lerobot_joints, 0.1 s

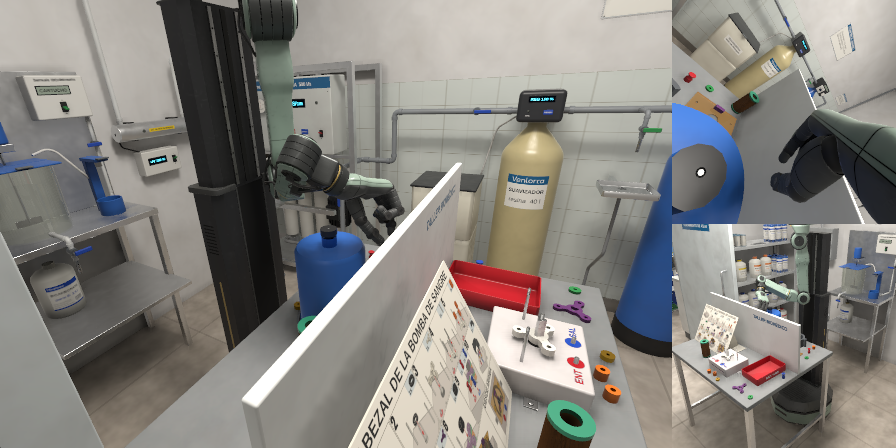R joints 47 -11 128 58 -109 -97, 394 -73 265, 42 5 -91, 35 92 21, 9, tips 19 36 149, 21 75 150, 8 53 90, -14 49 80. Torso joints 824. Base. Camera 633 -714 576, -46 80 -38, 88 48 -5
{"j1.pos": 46.8, "j2.pos": -11.1, "j3.pos": 128.4, "j4.pos": 57.6, "j5.pos": -108.9, "j6.pos": -97.0, "grip.pos": 7, "thumb_x.pos": 19.4, "thumb_y.pos": 36.4, "thumb_z.pos": 148.5, "index_x.pos": 21.2, "index_y.pos": 75.3, "index_z.pos": 149.7, "middle_x.pos": 8.0, "middle_y.pos": 52.9, "middle_z.pos": 90.1, "ring_x.pos": -13.6, "ring_y.pos": 48.5, "ring_z.pos": 79.8, "t1.pos": 824.3, "forward.pos": 0.0, "left.pos": 0.0, "turn_left.pos": 0.0}

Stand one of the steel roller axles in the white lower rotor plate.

{"j1.pos": 54.9, "j2.pos": -9.4, "j3.pos": 121.9, "j4.pos": 58.6, "j5.pos": -109.5, "j6.pos": -106.7, "grip.pos": 8, "thumb_x.pos": 19.1, "thumb_y.pos": 36.6, "thumb_z.pos": 148.8, "index_x.pos": 21.1, "index_y.pos": 75.6, "index_z.pos": 149.7, "middle_x.pos": 8.0, "middle_y.pos": 52.8, "middle_z.pos": 90.1, "ring_x.pos": -13.6, "ring_y.pos": 48.5, "ring_z.pos": 79.8, "t1.pos": 824.3, "forward.pos": 0.0, "left.pos": 0.0, "turn_left.pos": 0.0}
